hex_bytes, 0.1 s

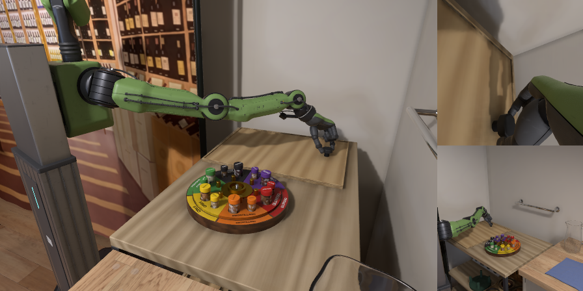R 391 405 928, 23 87 -44, 89 0 46, 22, tips 15 21 125, 15 73 125, 6 44 74, -10 40 66. Base. Camera 444, -1 38 92, 100 2 0

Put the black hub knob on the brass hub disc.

800800800800800800F668018248018017DB801800800800800800800800800800
